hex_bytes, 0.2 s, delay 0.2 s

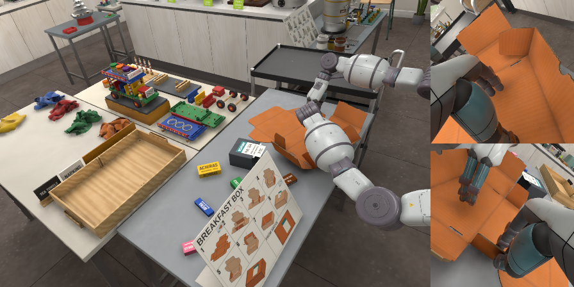R 405 898 1248, -4 100 -3, -75 -5 -66, 2, tips 22 42 153, 30 65 155, 5 64 155. L 374 920 1048, -6 100 7, -70 0 -71, 89, tips 21 -3 153, 30 -113 154, 6 -113 155. Base. Camera 959, -7 64 77, 99 11 0

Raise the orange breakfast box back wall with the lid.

8008008007FA8037F1FFF80081A7FA8007F47F87FF7EE7FD81C7F78BA800800800405800800800800800800800800800800800800
